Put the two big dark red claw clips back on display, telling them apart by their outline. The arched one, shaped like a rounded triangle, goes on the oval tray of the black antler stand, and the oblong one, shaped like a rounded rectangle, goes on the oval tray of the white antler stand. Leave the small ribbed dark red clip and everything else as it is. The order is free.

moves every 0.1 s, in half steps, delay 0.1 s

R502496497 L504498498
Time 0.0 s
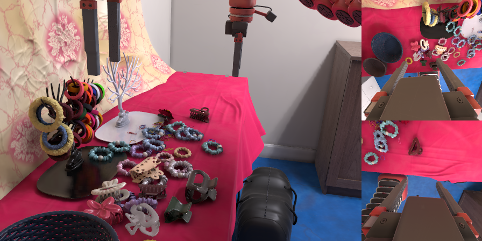C523 R544575522500600500520500598080e586513496 L471543403500600500520500598080e520468393

R498498496502502504500 L504492498
R492500494503506509500 L502488497
R481502492505512518500e530520506 L502482497
R471502490507516526500 L502478497
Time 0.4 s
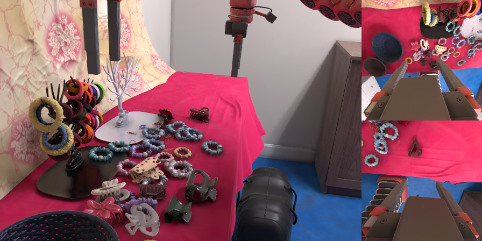C523 R543576521497600501522500598080e587513496 L471542403500600500520500598080e520468393

R463502487508520534500 L504472498
R457502488510524538500 L504468498
R460504485512526539500 L502464497
R456502487514526541500e545556480 L503460495e494486494
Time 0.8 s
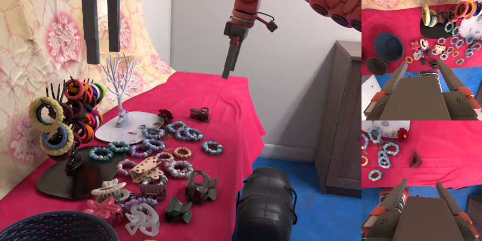C523 R537577520480598508533499594080e595518497 L471538403500600500520500598080e520466393

R456502487517526540500 L503462495e496474495
R455498489517524540500 L505464496
R456498490518524538500 L505468496
R463500490518522534500 L505472496
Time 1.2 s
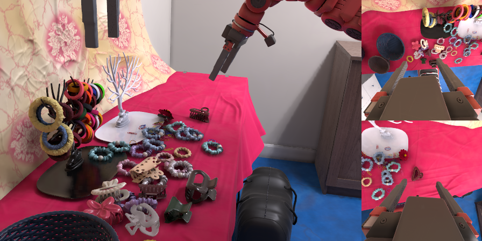C523 R530577518462590521547499588080e603525493 L471532403500600500520500598080e520462392

R466498489516520530500e516540462 L504478498
R475498490515514524500e509540465 L504482498
R484498494509510516500e503532473 L504486498
hold
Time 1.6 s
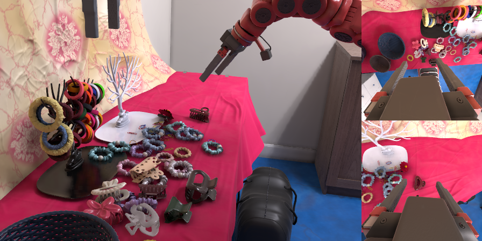C523 R524578517451581534556500583080e606532487 L471529403500600500520500598080e520459392

R497496498502502504500
hold
hold
hold
hold
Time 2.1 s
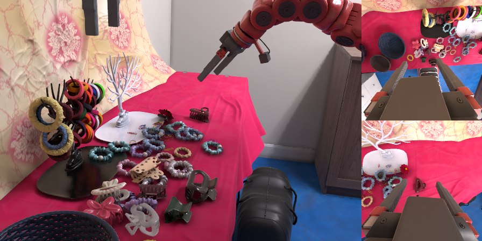C523 R524578517450579535558500582080e606534485 L471528403500600500520500598080e520459392

R504496498
R505494496 L505496496
L506496494
hold
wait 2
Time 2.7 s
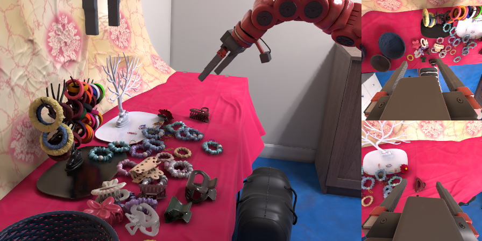C523 R524578517450579535558500582080e607534485 L472528402500600500520500598080e520459392

hold
R502504497e497508501 L504506498e497508498
R502520497e497524501 L504520498e497524498
R502540497e497544501 L504540498e497542498
R501554498e497556498 L504554498e497556498
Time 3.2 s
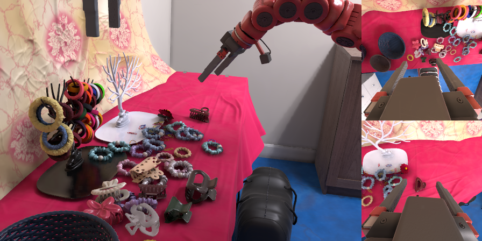C523 R524579517450579535558500582080e607535485 L472529402500600500520500598080e520460392

R501560498e497560498 L502562497e498562499
R501558498e497558498 L502558497e498560499
R501546498e497552501 L504548498e497550498
R501528498e496536502 L504528498
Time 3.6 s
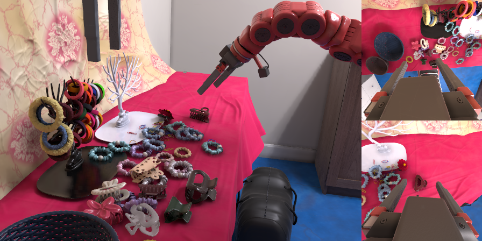C523 R524589517450579535557500582080e607544485 L472539402500600500520500598080e520470392

hold
hold
hold
L505500496
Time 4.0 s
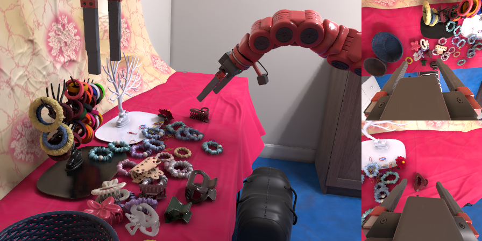C523 R524592517450579535558500582080e607549485 L472543403500600500520500598080e520474392

hold
hold
R499510502
R494526506
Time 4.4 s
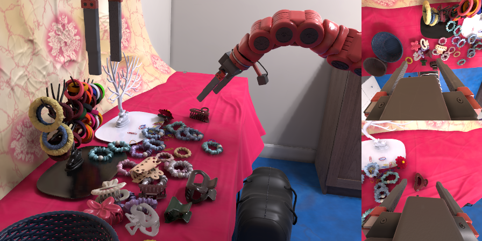C523 R524593517450579535557500582080e607549485 L472543402500600500520500598080e520474392

R488548511
R484562513500498500500
R486564514
R485558512
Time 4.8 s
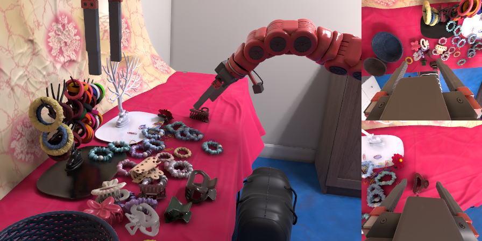C523 R521601519449579535557500582080e605552485 L472543402500600500520500598080e520474392

R491548506
R493536503
R499522502
hold
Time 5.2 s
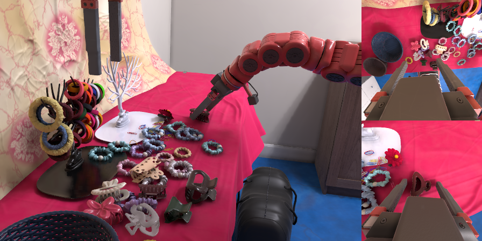C523 R520609520449579535557500582080e603556483 L472543402500600500520500598080e520474392

hold
R501496498502500501492
hold
R501496498500500500492
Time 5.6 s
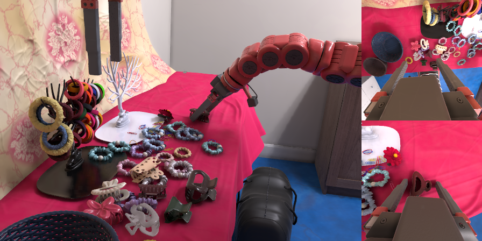C523 R519610521449579535557500582072e602557483 L472543402500600500520500598080e520474392

R501496498500500500492
R501496498500500500492
R501498498500500500492
R501498498500500500492
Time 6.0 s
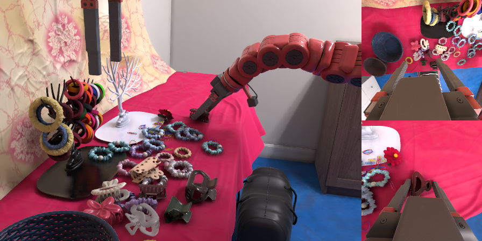C523 R519610520449579535557500582056e602557483 L472543402500600500520500598080e520474392

R501498498500500500492
R501496498500500500492
hold
R501494498500500500492
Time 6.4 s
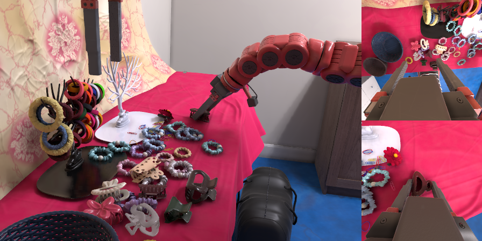C523 R519610520449579535557500582051e602557483 L472543402500600500520500598080e520474392

R501478498
R501458498
R501432498
R501418498
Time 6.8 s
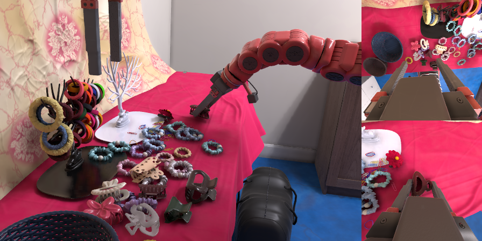C523 R519606520449579535557500582051e602555483 L472543402500600500520500598080e520474392

R503420499
R503432499500500500500
R501456498
hold
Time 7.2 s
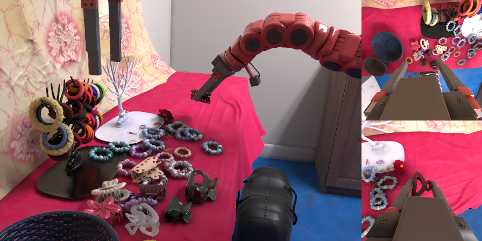C523 R519594520449579535557500582051e602550486 L472543402500600500520500598080e520474392

R501490498
hold
hold
hold
R490496479500498500500
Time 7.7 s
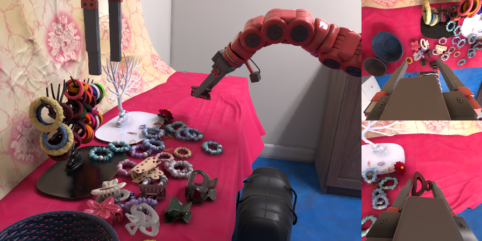C523 R519592521449579535557500582051e602548487 L472543402500600500520500598080e520474392

R477496458500494500500
R460496427500488500500e470502477
R445496406502484501500e459504468 L502498497
R436496387500480500500e450506459
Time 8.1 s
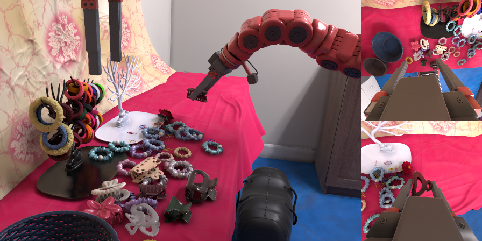C523 R515592513448579533553500585051e600549485 L472543402500600500520500598080e520474392

R432498379500480500500e442508454
R429498376500480500500e438508449
R429498376500480500500
R430496374499478502500
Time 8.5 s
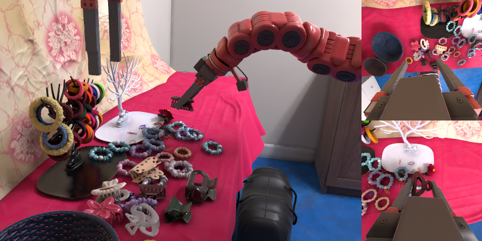C523 R503592494445579527543500590051e591550478 L472543402500600500520500598080e520474392

R430496374499478502500
R430498374500478500500
R432498372500478500500
R432498372500480500500
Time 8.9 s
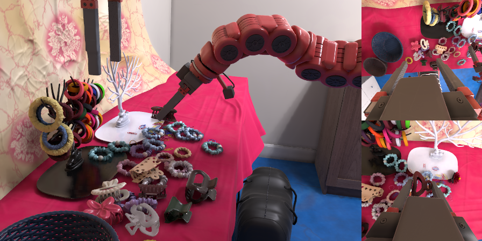C523 R491592473442579520532500595051e581551468 L472543402500600500520500598080e520474392

R430496374500480500500
R430496374500480500500
R430496371500478500500
R432498375500478500500
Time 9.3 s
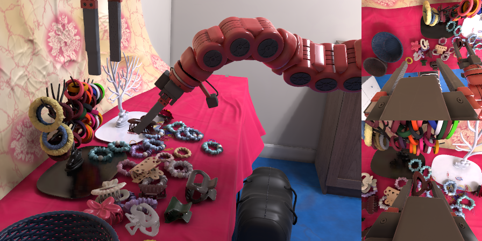C523 R478593450440579512519500598051e566550452 L472543402500600500520500598080e520474392

R429496376501478503500
R428504382501480503500
R427514391501482503500
R430538422500488500500
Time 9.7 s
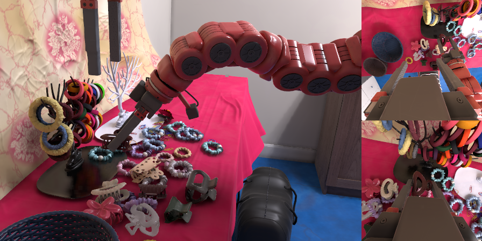C523 R467593433439579505509500600051e559549441 L472543402500600500520500598080e520474392

R435560454
R447566482
R459560497501498503500
R473548501
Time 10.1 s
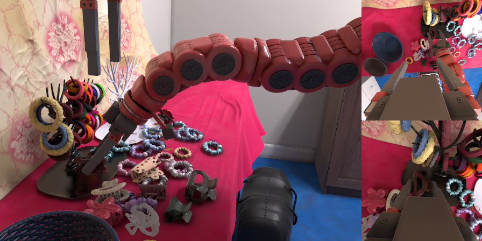C523 R456603424439579502504500600051e549546428 L472543402500600500520500598080e521474392

R481534504e467472473
R489520505e475476481
R497506505502502501514e483482486
Re490492493
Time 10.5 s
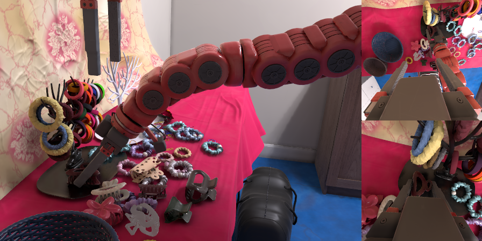C523 R452609424438579502504500600051e544542423 L472543402500600500520500598080e521474392

hold
hold
R502498501
hold
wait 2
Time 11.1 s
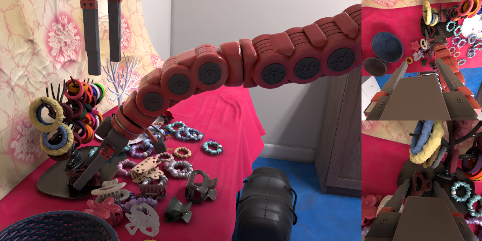C523 R452609424438579503504500600065e544542423 L472543402500600500520500598080e520474392

hold
hold
hold
R502496504
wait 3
R503498499
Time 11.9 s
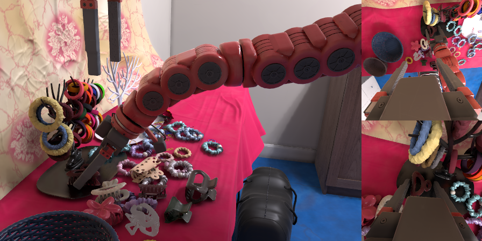C523 R452609425438579503504500600065e544543423 L472543402500600500520500598080e520474392

hold
R503496499
R512480501
R526460501
R546434500e544512535
R558410496499496502515e551498553 Le495498497
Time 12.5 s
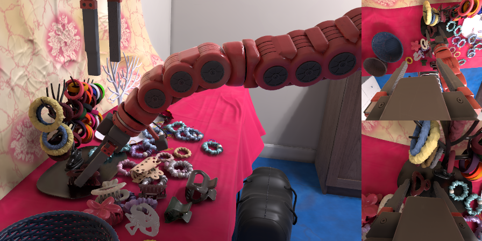C523 R454607425439579503504500600065e546544425 L472543402500600500520500598080e520474392

R569418491498484499500e550496572 Le497498498
R574438490499470497500
R573466489501458496500
R570484489501452496500
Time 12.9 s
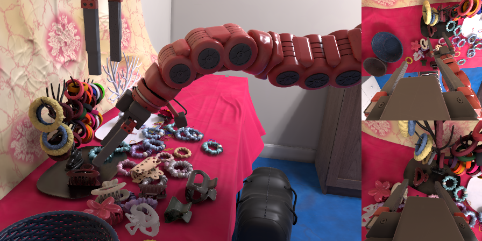C523 R464594424438579499498500600079e555545436 L472543402500600500520500598080e520474392

R567494490501450496500 L503498499
R565496489501450496500
R564494490499450497500
R563496492499450497500 L504496498
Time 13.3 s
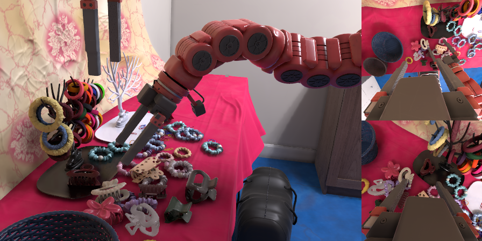C523 R475592423442580483471499596080e562547448 L472543402500600500520500598080e520474392

R563498492499450497500
R564498490501450496500
R565498493501450496500
R565494493501450498500
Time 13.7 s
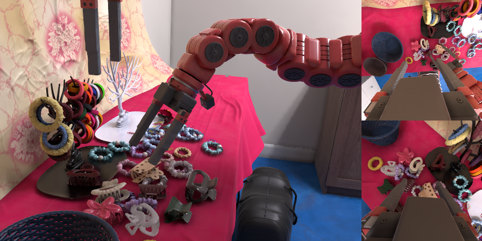C523 R487592421452581467443500582080e567548457 L472543402500600500520500598080e520474392

R564494495501450498500
R565494493501450498500
R565494493501450498500 L503498499
R567496494502450497500
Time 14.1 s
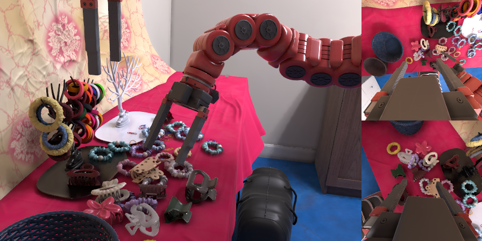C523 R496592420462582458425499566080e569549461 L472543402500600500520500598080e520474392

R564496495502450497500
R565496496502450497500
R563496496501452498500e498486518
R560496497501456498500e499482519
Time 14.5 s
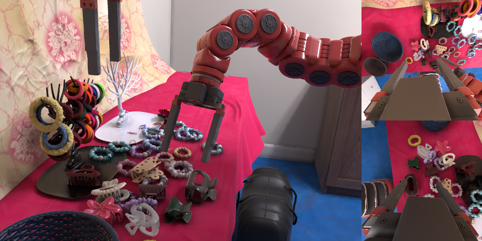C523 R506592420476583450410500543080e570548464 L472543402500600500520500598080e520474392

R550496497503464499500e500480514
R537496498503474499500e496482509
R523496498501484498500e495490504
hold
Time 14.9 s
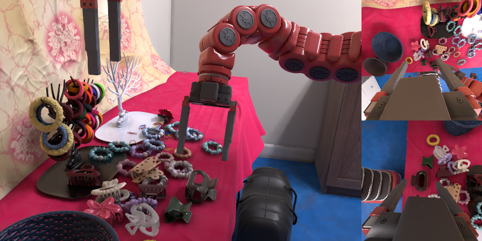C523 R515592419487584447403500523080e570546467 L472543402500600500520500598080e520474392

L504498498
hold
hold
hold
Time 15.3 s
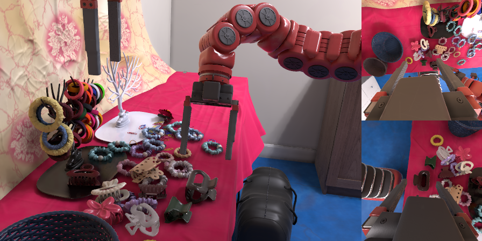C523 R516592419490584447402500519080e570545467 L472543402500600500520500598080e520474392

hold
R502500497
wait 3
R502512494
R499528487
